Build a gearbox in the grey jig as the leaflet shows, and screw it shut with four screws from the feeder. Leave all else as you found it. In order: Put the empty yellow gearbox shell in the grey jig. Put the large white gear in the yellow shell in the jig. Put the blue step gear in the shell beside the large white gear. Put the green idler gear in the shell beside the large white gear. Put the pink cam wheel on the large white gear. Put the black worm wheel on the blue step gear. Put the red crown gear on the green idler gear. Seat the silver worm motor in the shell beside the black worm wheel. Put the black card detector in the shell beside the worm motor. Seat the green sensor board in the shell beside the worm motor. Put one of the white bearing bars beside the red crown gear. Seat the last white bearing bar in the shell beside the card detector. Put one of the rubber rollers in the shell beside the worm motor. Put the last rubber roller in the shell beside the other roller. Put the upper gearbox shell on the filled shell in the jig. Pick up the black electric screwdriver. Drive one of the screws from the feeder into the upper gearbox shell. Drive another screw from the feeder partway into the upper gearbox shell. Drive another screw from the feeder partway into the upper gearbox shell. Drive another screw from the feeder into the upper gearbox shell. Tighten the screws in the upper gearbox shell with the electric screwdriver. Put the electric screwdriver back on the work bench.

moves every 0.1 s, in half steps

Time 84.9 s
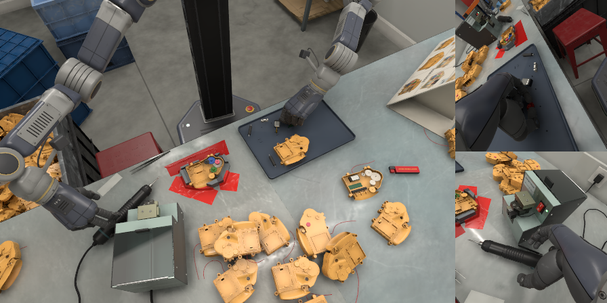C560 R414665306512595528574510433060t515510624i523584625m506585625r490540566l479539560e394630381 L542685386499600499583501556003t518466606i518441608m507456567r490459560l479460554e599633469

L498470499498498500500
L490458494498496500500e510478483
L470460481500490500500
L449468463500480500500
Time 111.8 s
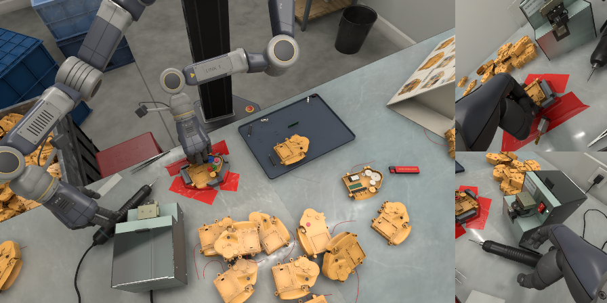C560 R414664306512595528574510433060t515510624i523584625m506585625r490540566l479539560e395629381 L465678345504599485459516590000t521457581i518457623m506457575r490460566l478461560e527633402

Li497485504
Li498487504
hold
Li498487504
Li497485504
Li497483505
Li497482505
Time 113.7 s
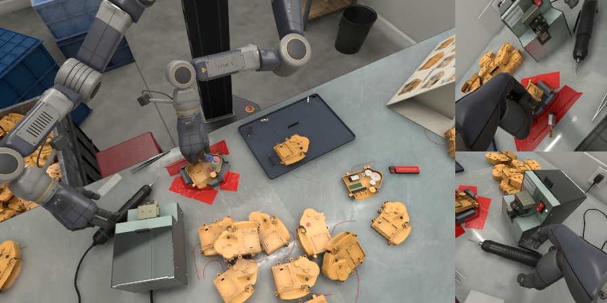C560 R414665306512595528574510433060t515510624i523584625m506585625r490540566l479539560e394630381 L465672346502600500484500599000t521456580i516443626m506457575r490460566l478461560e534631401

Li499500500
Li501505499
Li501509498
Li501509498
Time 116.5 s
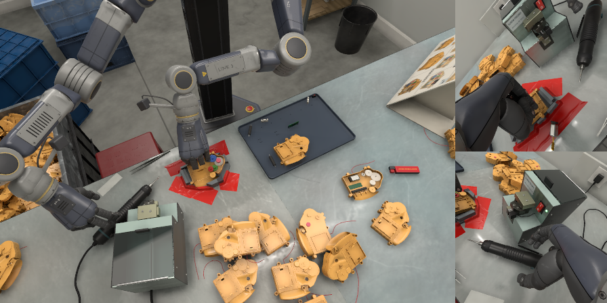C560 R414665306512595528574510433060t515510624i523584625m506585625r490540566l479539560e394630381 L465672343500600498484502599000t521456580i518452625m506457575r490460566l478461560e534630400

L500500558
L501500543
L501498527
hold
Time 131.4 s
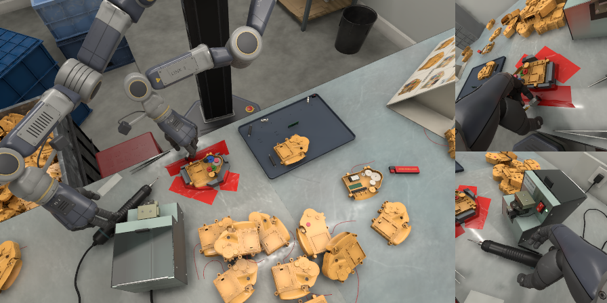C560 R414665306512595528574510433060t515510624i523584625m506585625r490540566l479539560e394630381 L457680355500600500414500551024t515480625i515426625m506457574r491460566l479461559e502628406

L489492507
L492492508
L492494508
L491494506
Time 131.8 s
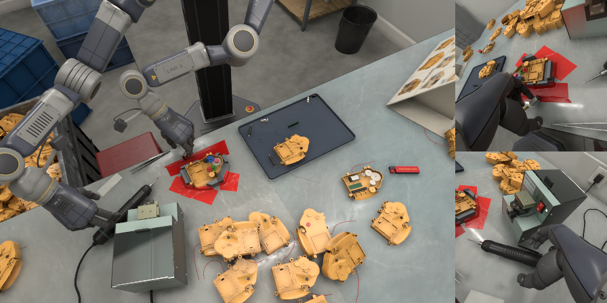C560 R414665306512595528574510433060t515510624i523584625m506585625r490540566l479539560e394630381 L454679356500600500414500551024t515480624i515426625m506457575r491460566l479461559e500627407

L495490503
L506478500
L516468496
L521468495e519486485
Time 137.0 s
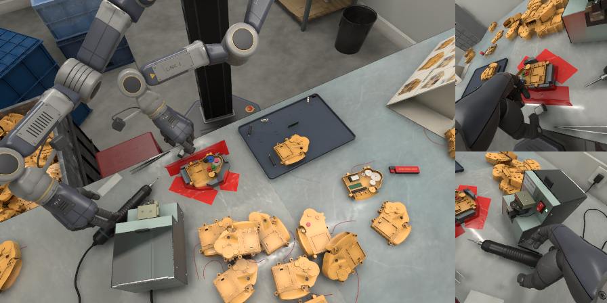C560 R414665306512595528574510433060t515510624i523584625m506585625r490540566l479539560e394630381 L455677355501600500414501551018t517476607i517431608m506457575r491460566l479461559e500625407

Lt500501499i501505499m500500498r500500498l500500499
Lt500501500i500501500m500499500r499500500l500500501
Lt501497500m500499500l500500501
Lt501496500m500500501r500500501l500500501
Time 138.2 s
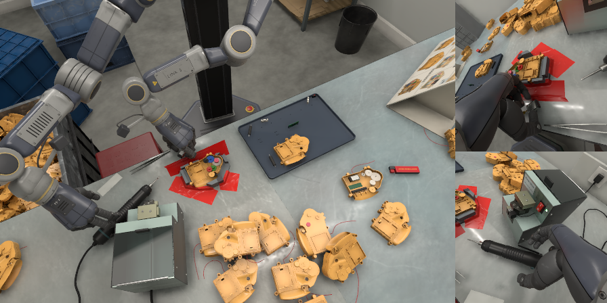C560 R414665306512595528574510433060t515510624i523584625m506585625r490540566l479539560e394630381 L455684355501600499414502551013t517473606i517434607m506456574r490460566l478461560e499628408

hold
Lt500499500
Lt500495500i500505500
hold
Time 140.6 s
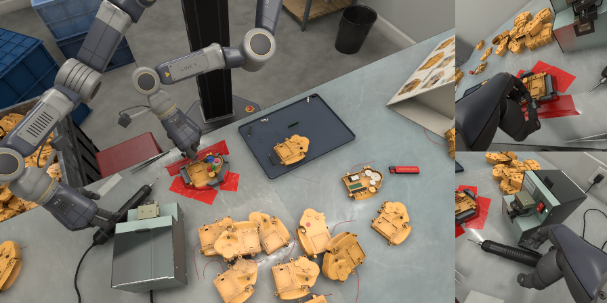C560 R414665306512595528574510433060t515510624i523584625m506585625r490540566l479539560e394630381 L461674349501600499429502571006t518469607i518440608m507456563r490459557l479459552e511627402

L532500471500536500500
L530502474500534500500r500499499l500499499
L529502474500532500500
L524508480498526500500
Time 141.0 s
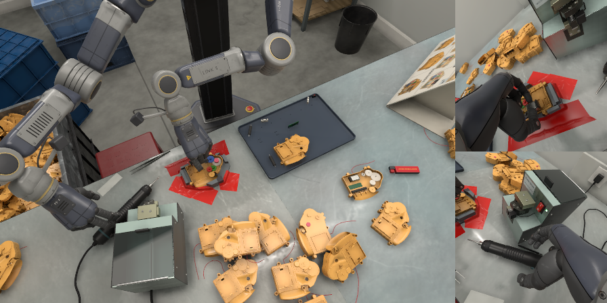C560 R414665306512595528574510433060t515510624i523584625m506585625r490540566l479539560e394630381 L467675342501600499450502586006t518469607i518440608m507455562r490458556l478458551e523629401

L515516488498516500500r499498499
L507514496500508500500
hold
hold
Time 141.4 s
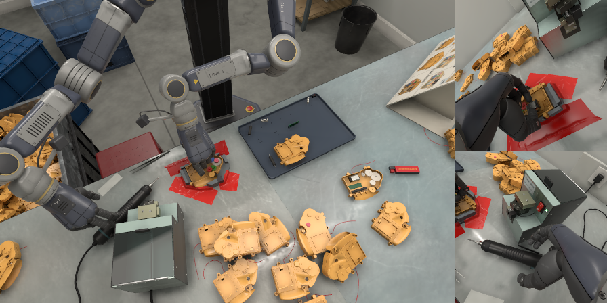C560 R414665306512595528574510433060t515510624i523584625m506585625r490540566l479539560e394630381 L469677341501600498455502589006t518469607i518440608m507455562r489457555l478458551e527631401

L502498501499500502500e503494497
L502500501499502504500
L502500501500502506500
L501502504498504509500
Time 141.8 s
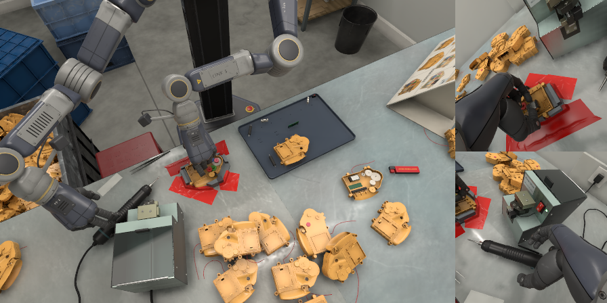C560 R414665306512595528574510433060t515510624i523584625m506585625r490540566l479539560e394630381 L469678341497600498456501590006t518469607i518440608m507455562r489457555l478458551e529631401

L501500504498504509500
hold
L500498502
L500502502
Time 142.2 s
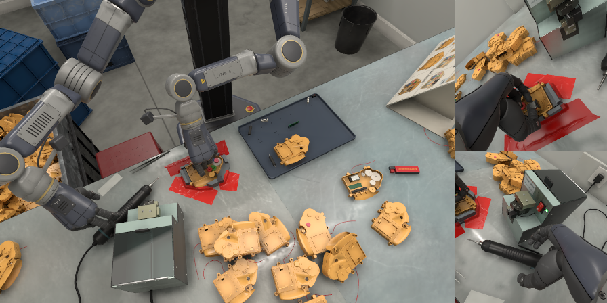C560 R414665306512595528574510433060t515510624i523584625m506585625r490540566l479539560e394630381 L469678341494600497457500590006t518469607i518440608m507455562r489457555l478458551e531632402

L500506502
L502508501
L502506501
L503504503
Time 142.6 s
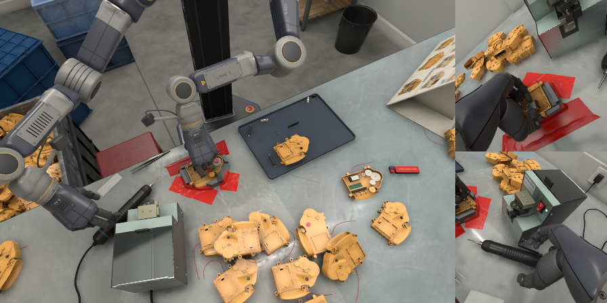C560 R414665306512595528574510433060t515510624i523584625m506585625r490540566l479539560e394630381 L469680341494600497457500590006t518468607i518440608m507455562r489457555l478458551e531633402

hold
hold
Lt499498498i501504498
Lt499499499i500502499
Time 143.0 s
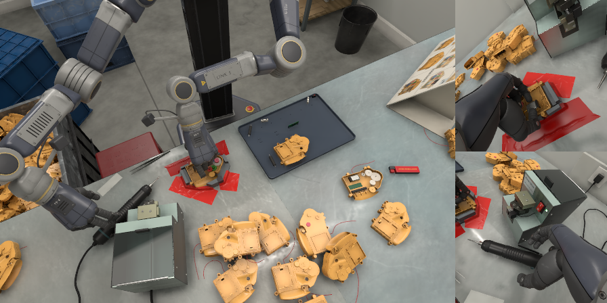C560 R414665306512595528574510433060t515510624i523584625m506585625r490540566l479539560e394630381 L469680341494600497457500590006t518468607i519440608m507455562r489457555l478458551e531633402

Lt500501500i500499500
Lt500503500i499498500
Lt500504500i499496500
Lt500503500i499495500m500501502r500501502l500501501
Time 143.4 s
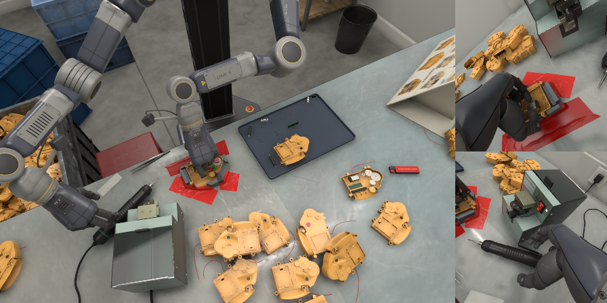C560 R414665306512595528574510433060t515510624i523584625m506585625r490540566l479539560e394630381 L469680341494600497457500590011t517472607i518437608m507455562r489457556l478458551e531633402

Lt500501500m500501506r500502504l500502504
Lr501503505l501503504
Lm500500506r500501506l501502505
Lm500500506r500501503l501500503
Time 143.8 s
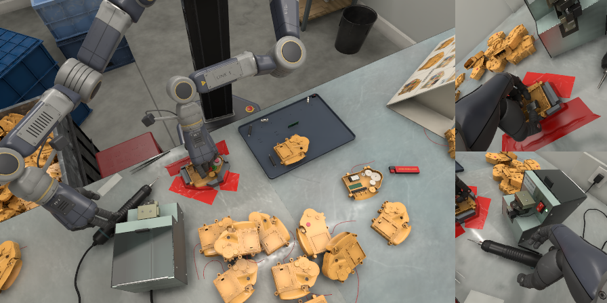C560 R414665306512595528574510433060t515510624i523584625m506585625r490540566l479539560e394630381 L469680341494600497457500590012t518472607i517434608m507456569r490459562l479461556e531633402

Lm500500506r500500502l500500503
Lr500500502l500500503
Lr500500502l500500502
L500496502r500500502l501500502
L500488502r500500502
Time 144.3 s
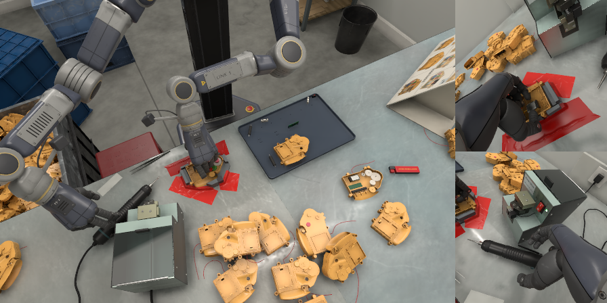C560 R414665306512595528574510433060t515510624i523584625m506585625r490540566l479539560e394630381 L469680341494600497457500590012t518472607i517434608m507456574r490460564l478461559e531633402

L500480502500502500500
L500482502500508500500
L500488502500516500500t500496500i501505500
L502494501500526500500t500495500
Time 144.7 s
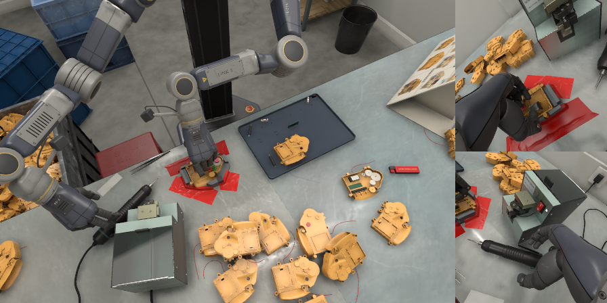C560 R414665306512595528574510433060t515510624i523584625m506585625r490540566l479539560e394630381 L468676341495600498463500593011t518471607i517435608m507456574r490460566l479461560e533632401

L502498501500532500500i501506500
L502500501500534500500i500506500e531498500
L500500502500536498500t500499500i500505500
L500498502500538498500t500498500i501506500
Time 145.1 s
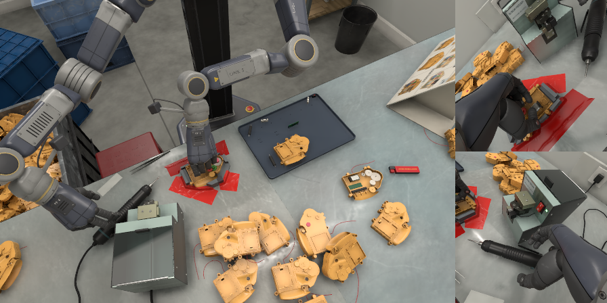C560 R414665306512595528574510433060t515510624i523584625m506585625r490540566l479539560e394630381 L469676341495600499489500599003t518467607i518442608m507456574r490460566l479461560e540632402

L500498502502536500500t500497500i501506500
L500498502500536500500t500496499i501505499
L500500502500536500500
L500500502500536498500t500497500
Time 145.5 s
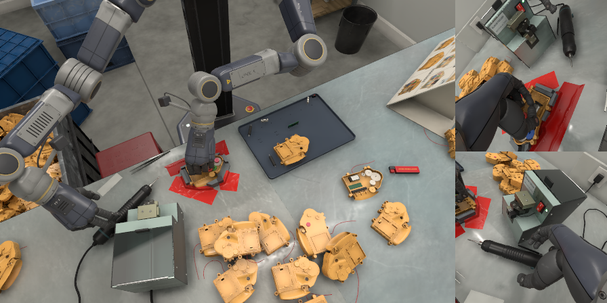C560 R414665306512595528574510433060t515510624i523584625m506585625r490540566l479539560e394630381 L468676341496600501517500599000t518463606i519448608m507456574r490460566l479461560e545633403

L500498502500536498500t500497500i500501500e520492499
L500498502500536500500
L502498501500536500500t500496500
L502496501498536500500t500500499
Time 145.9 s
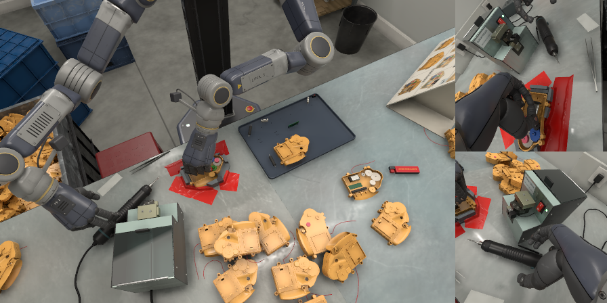C560 R414665306512595528574510433060t515510624i523584625m506585625r490540566l479539560e394630381 L468677341498600502544499590000t518461607i519448608m507456574r490460566l479461560e550632403

L500498502498536500500t501495497i501505497m500500499r500500499l500500499
L500498500500536498500t500498498i500503498m500500497r500500497l500500497
L500498500500536498500
L500498502498536500500i500502499m500500497r500500497e503492497
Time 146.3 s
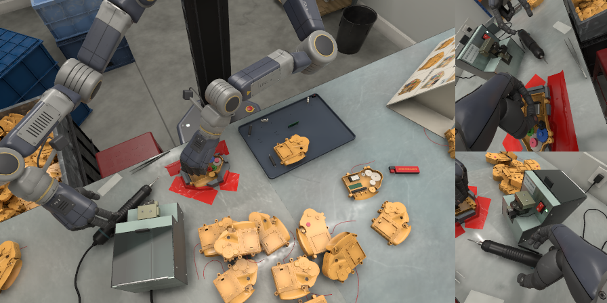C560 R414665306512595528574510433060t515510624i523584625m506585625r490540566l479539560e394630381 L468676340499600501567500574000t517461606i519449608m507456572r490460563l479461557e551631403

L503498503498536500500m500500497r500499498l500499498
L503498503498536499500m500500497r500499498
L500500502500534498500
L499500502500528500500
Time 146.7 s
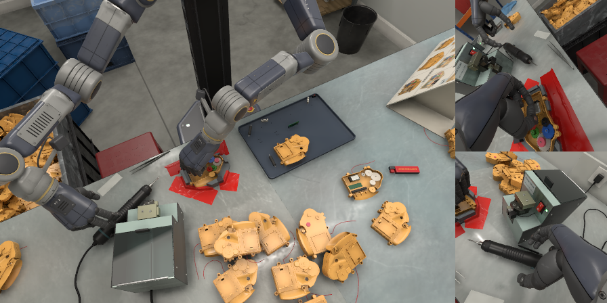C560 R414665306512595528574510433060t515510624i523584625m506585625r490540566l479539560e394630381 L468676340500600501584500554000t517461606i519449608m507456569r490459561l478460556e551630403

L500500502498520500500
L501508504498510500500
L503512503
hold
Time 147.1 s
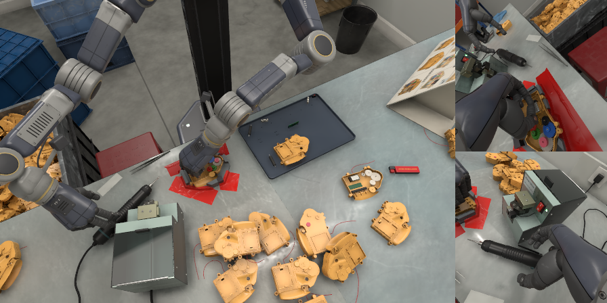C560 R414665306512595528574510433060t515510624i523584625m506585625r490540566l479539560e394630381 L468678340500600500589500545000t517461606i519449608m507456568r490459561l478460555e550631403

L500502502
Lt500499499
hold
hold
L503504503
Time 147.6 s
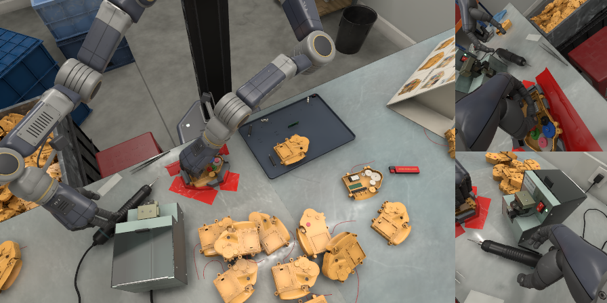C560 R414665306512595528574510433060t515510624i523584625m506585625r490540566l479539560e394630381 L468679340500600500589500546000t517461606i519449608m507456568r490459561l478460555e550631403

L503510503
L500512502
L500512502
L503516503t501491496i501507496
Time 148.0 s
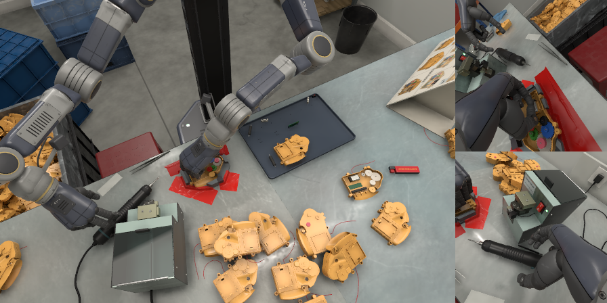C560 R414664306512595528574510433060t515510624i523584625m506585625r490540566l479539560e394630381 L468680340499600500589501546000t517461605i519450607m507456568r490459561l478460555e549632403

L503518503t503485492i503512492m500500499r500500499l501500499
L503518503t503481489i503516489m500500497r500499497l500499498
hold
L502518501501500498500m500500497r500499497l500499498
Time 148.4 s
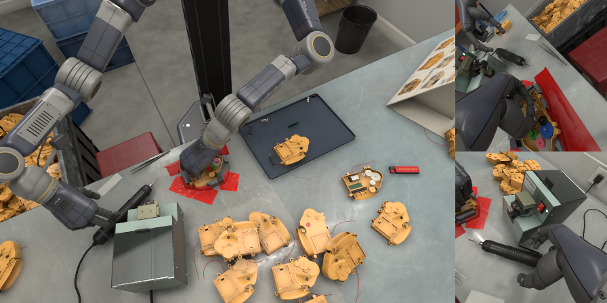C560 R414664306512595528574510433060t515510624i523584625m506585625r490540566l479539560e394630381 L468680340499600499589501546000t517460605i520451606m507456566r490458559l478459554e549632403

Lm500499498l500499498
Lm500499498r500499498
Lm500499498l500500498
hold
hold
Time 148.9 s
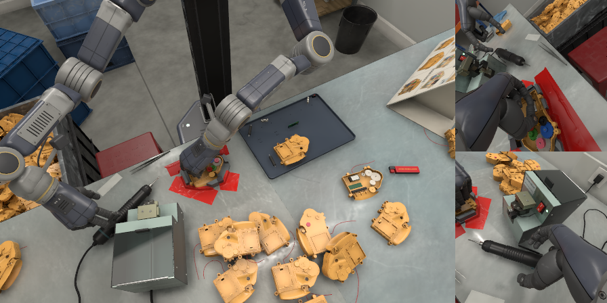C560 R414664306512595528574510433060t515510624i523584625m506585625r490540566l479539560e394630381 L468680340499600500589501545000t517460605i520451606m507455563r490457556l478458551e549632403

hold
hold
hold
hold
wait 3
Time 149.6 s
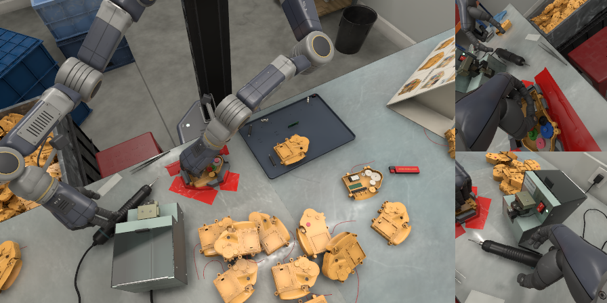C560 R414664306512595528574510433060t515510624i523584625m506585625r490540566l479539560e394630381 L468680340499600500589501545000t517460605i520451606m507455563r490457556l478458551e549632403

hold
hold
hold
hold
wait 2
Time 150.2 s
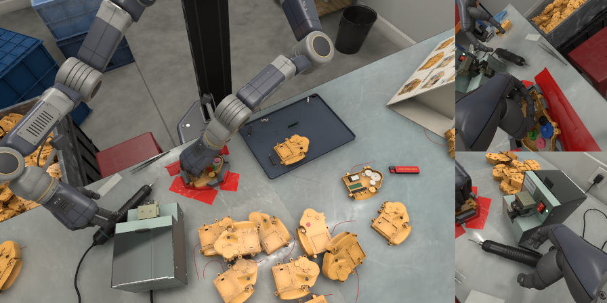C560 R414664306512595528574510433060t515510624i523584625m506585625r490540566l479539560e394630381 L468680340499600500589501545000t517460605i520451606m507455563r490457556l478458551e549632403

hold
hold
hold
hold
hold
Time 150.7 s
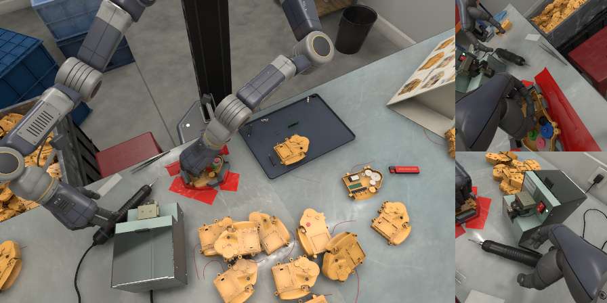C560 R414664306512595528574510433060t515510624i523584625m506585625r490540566l479539560e394630381 L468680340499600500589501545000t517460605i520451606m507455563r490457556l478458551e549632403

hold
hold
hold
hold
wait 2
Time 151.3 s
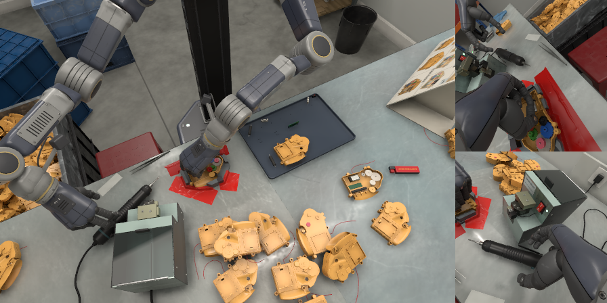C560 R414664306512595528574510433060t515510624i523584625m506585625r490540566l479539560e394630381 L468680340499600500589501545000t517460605i520451606m507455563r490457556l478458551e549632403

hold
hold
hold
hold
hold
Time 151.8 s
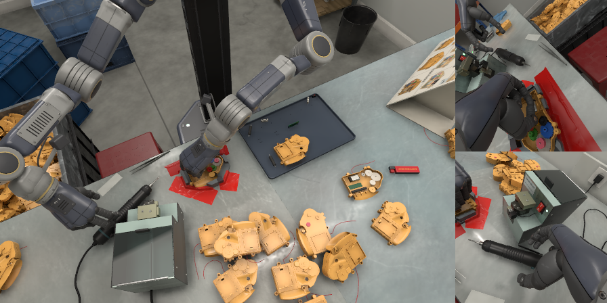C560 R414664306512595528574510433060t515510624i523584625m506585625r490540566l479539560e394630381 L468680340499600500589501545000t517460605i520451606m507455563r490457556l478458551e549632403

hold
hold
hold
hold
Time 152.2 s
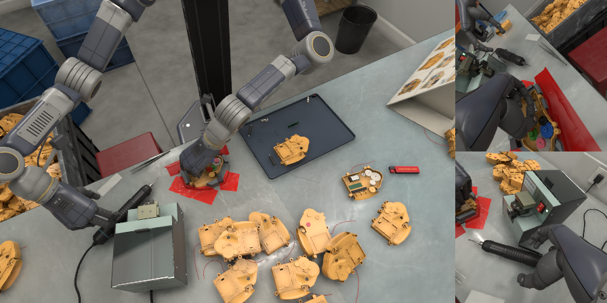C560 R414664306512595528574510433060t515510624i523584625m506585625r490540566l479539560e394630381 L468680340499600500589501545000t517460605i520451606m507455563r490457556l478458551e549632403

hold
hold
hold
hold
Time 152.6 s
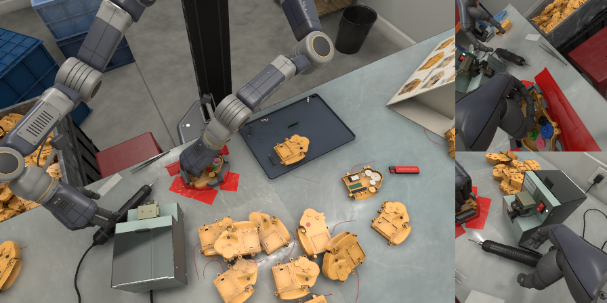C560 R414664306512595528574510433060t515510624i523584625m506585625r490540566l479539560e394630381 L468680340499600500589501545000t517460605i520451606m507455563r490457556l478458551e549632403

hold
hold
hold
hold
hold
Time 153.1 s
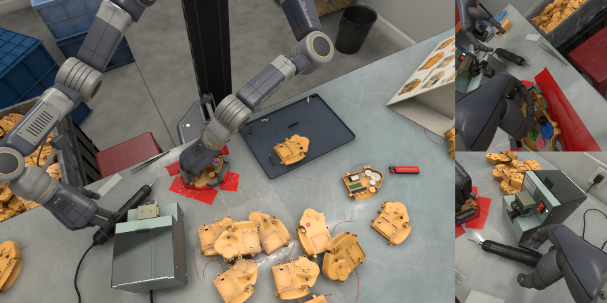C560 R414664306512595528574510433060t515510624i523584625m506585625r490540566l479539560e394630381 L468680340499600500589501545000t517460605i520451606m507455563r490457556l478458551e549632403

hold
hold
hold
hold
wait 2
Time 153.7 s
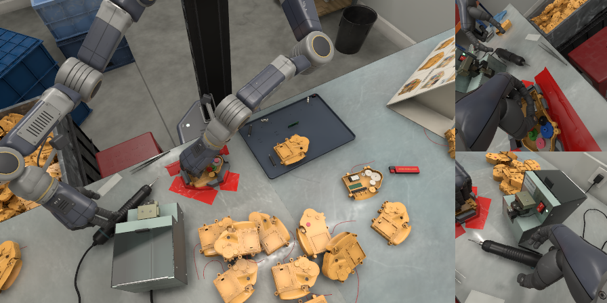C560 R414664306512595528574510433060t515510624i523584625m506585625r490540566l479539560e394630381 L468680340499600500589501545000t517460605i520451606m507455563r490457556l478458551e549632403

hold
hold
hold
L505518503
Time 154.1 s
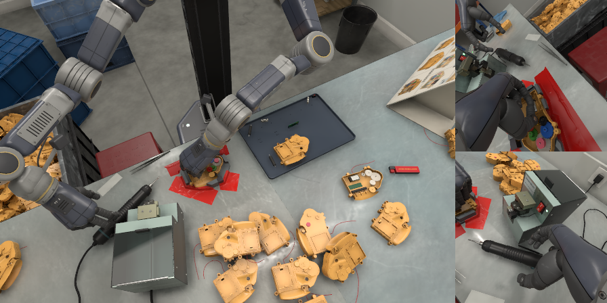C560 R414664306512595528574510433060t515510624i523584625m506585625r490540566l479539560e394630381 L468680340499600500589501545000t517460605i520451606m507455563r490457556l478458551e549632403

hold
hold
hold
hold
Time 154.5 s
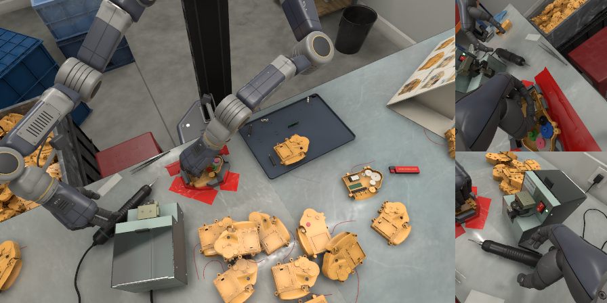C560 R414664306512595528574510433060t515510624i523584625m506585625r490540566l479539560e394630381 L468680340499600500589501545000t517460605i520451606m507455563r490457556l478458551e549632403

hold
hold
hold
hold
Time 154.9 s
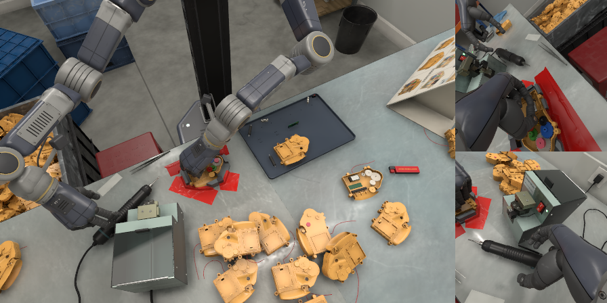C560 R414664306512595528574510433060t515510624i523584625m506585625r490540566l479539560e394630381 L468680340499600500589501545000t517460605i520451606m507455563r490457556l478458551e549632403

hold
hold
hold
hold
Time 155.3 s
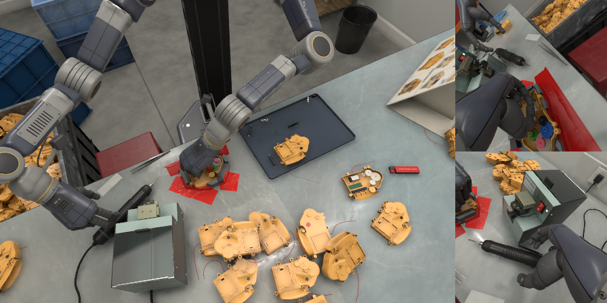C560 R414664306512595528574510433060t515510624i523584625m506585625r490540566l479539560e394630381 L468680340499600500589501545000t517460605i520451606m507455563r490457556l478458551e549632403

hold
L502500501
L505498503
L513484511500496498500
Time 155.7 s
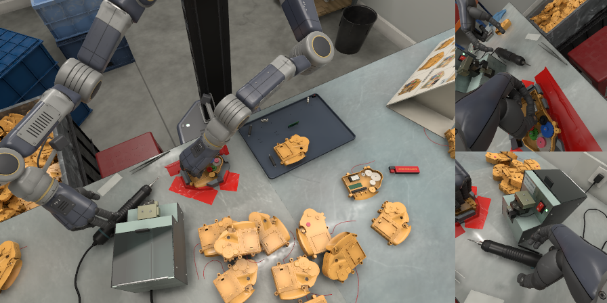C560 R414665306512595528574510433060t515510624i523584625m506585625r490540566l479539560e394630381 L468680340500600500589500546000t517460605i520451607m507455563r490457556l478458551e549632403

L528470522501490498500
L549472537501478498500t503487492i502510492m500501503r499501502l501501501
L569484553503468495500t502498498i500498498m500502507r500504504l501502505
L579494560503464495500t501506501i498490501m500501507r500502508l501502508e573516545
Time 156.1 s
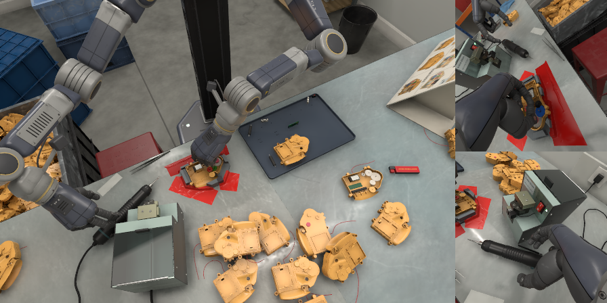C560 R414665306512595528574510433060t515510624i523584625m506585625r490540566l479539560e394630381 L478675348502600502581498559000t517459605i520450607m507456566r490458558l479460552e561633408

L584500561503464495500t501507501i498490501m499500506r500501507e571518552
L584500561505464495500m499500506r500500505e561522555
L582500562507464496500m500501503l500500502e552522559
L582502562507464496500i500499500m500500502r500500502e547522564
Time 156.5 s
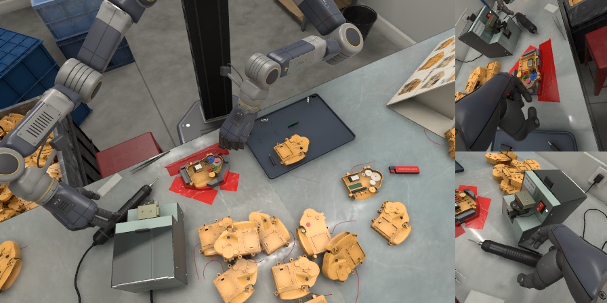C560 R414665306512595528574510433060t515510624i523584625m506585625r490540566l479539560e394630381 L497674361503600505561494579003t518466606i518440608m506457573r490460565l479461559e575638421

L584502561505462495500t500501500m500500501r500500501e544520567
L584502561505462495500e540520568
L584500561507464496500e535518572
L584500561508464498500e530516577
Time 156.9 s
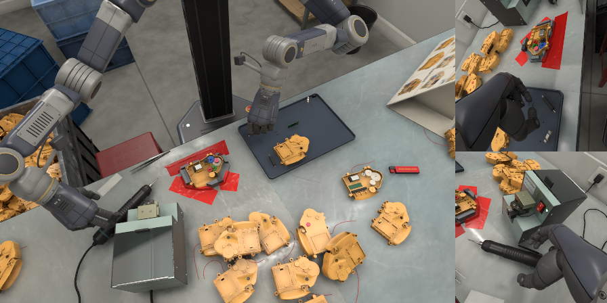C560 R414665306512595528574510433060t515510624i523584625m506585625r490540566l479539560e394630381 L515675375504599510536490593004t517467606i518440608m506457574r490460566l479461560e584643438

L586502561508464498500
L586502561507464496500
L584502561507464496500
L584502563508464498500e514502589
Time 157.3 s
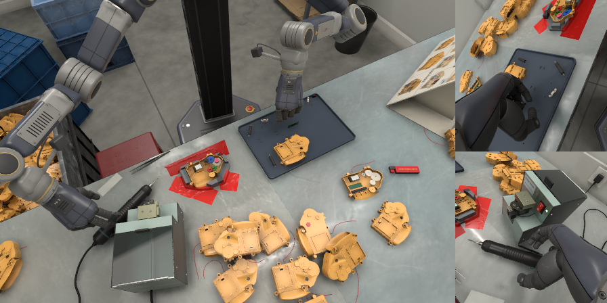C560 R414665306512595528574510433060t515510624i523584625m506585625r490540566l479539560e394630381 L533675388501599514508485599004t517467606i518440608m506457574r490460566l479461560e589647458

L586502563508464500500e511496592
L586502561508464500500e503496592
L584504561508464500500e494494592
L579508558506468500500
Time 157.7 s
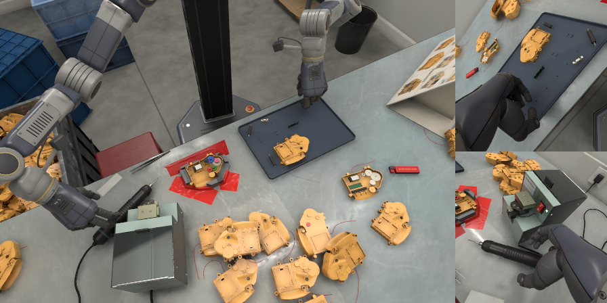C560 R414664306512595528574510433060t515510624i523584625m506585625r490540566l479539560e394629381 L552675402496598519481480596004t517467606i518440608m506457574r490460566l479461560e589646480

L571514552504476501500
L553518538504486499500
L533516525502494500500
L516508513
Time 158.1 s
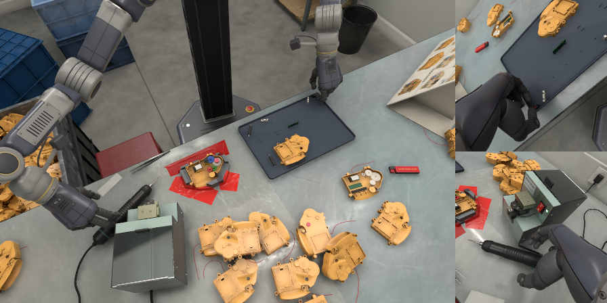C560 R414664306512595528574510433060t515510624i523584625m506585625r490540566l479539560e394629381 L564678410493598521469478592004t517467606i518440608m506457574r490460566l479461560e585644495

hold
hold
hold
hold
L498508499500498498500
